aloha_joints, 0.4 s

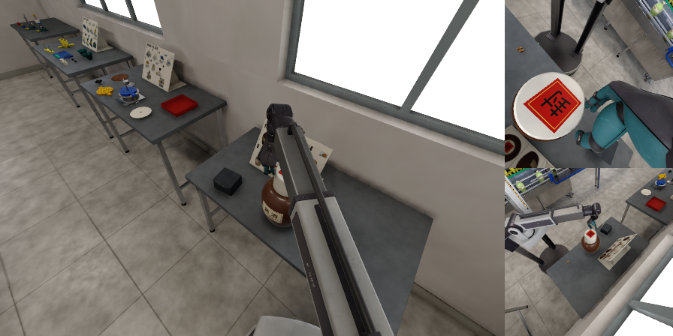R joints -33 97 210 9 -107 -139, 604 361 335, 41 -4 -91, -91 11 -41, 45, tips 15 17 122, 24 77 124, 6 78 122, -8 31 78, -18 32 70. Torso joints 698. Base. Head 24 47. Camera 26 205 958, 62 28 -73, 41 -91 0
[-0.571, 1.695, 0.210, 0.154, -1.863, -2.425, 0.48, 0.015, 0.017, 0.122, 0.024, 0.077, 0.124, 0.006, 0.078, 0.122, -0.008, 0.031, 0.078, -0.018, 0.032, 0.070, 0.698, 0.000, 0.000, 0.000, 0.419, 0.821]

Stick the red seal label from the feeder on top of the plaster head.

[-0.583, 1.699, 0.210, 0.154, -1.864, -2.414, 0.47, 0.015, 0.018, 0.122, 0.024, 0.076, 0.123, 0.006, 0.078, 0.122, -0.008, 0.031, 0.078, -0.018, 0.033, 0.071, 0.698, 0.000, 0.000, 0.000, 0.417, 0.821]
